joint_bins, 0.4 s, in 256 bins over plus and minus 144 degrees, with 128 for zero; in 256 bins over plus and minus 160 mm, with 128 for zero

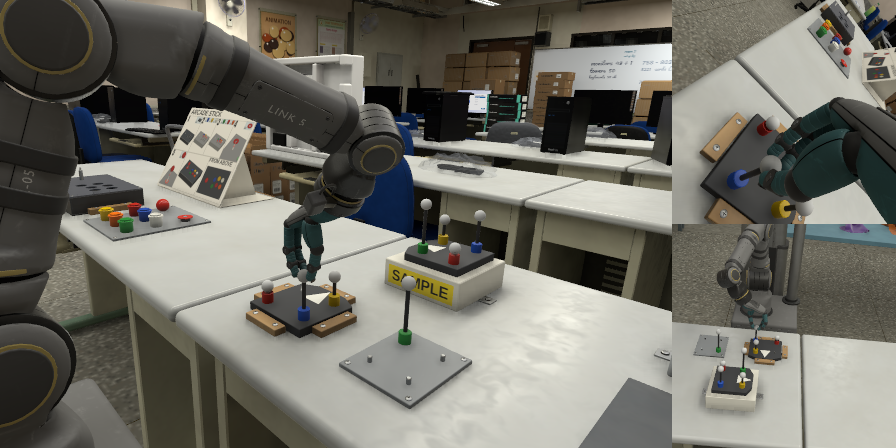R joints -6 10 -21 103 40 81 -114, 416 22 88, 0 0 -100, 3 100 0, 11, tips 13 26 105, 19 52 106, 3 49 106. Torso joints 327. Base. Camera 34 -434 326, 67 69 -28, 72 -69 2

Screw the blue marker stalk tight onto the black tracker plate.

127 113 132 144 123 101 164 0 129 129 127 128 128 128 128 128 128 128 128 128 128
